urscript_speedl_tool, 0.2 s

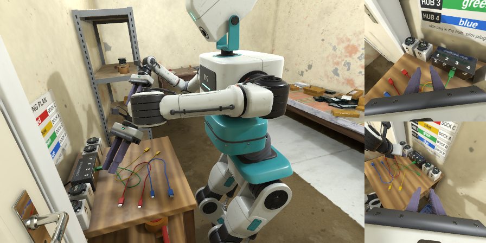R -290 319 956, -39 70 -59, -84 0 55, 29. L -299 433 581, -43 70 -57, -79 0 61, 30. Base. Camera 511, -3 41 91, 100 7 0

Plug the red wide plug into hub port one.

speedl(in_tool([0.000, 0.000, 0.000, 0.00, 0.00, 0.00]), a=5) # right
rq_move(197) # right
speedl(in_tool([0.012, -0.087, 0.022, 0.47, -0.04, -0.51]), a=5) # left
rq_move(196) # left
set_base([0.000, 0.000, 0.00])
